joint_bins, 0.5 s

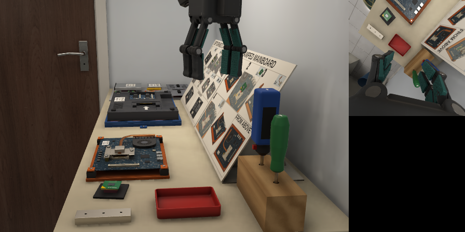R joints 146 9 39 76 -27 -82 82, 790 -24 270, -1 0 -100, 74 67 -1, 71. Torso joints 423. Base. Camera 874 -703 365, -22 94 -26, 97 23 0

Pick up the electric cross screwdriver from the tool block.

101 94 118 64 146 112 182 152 128 128 128 128
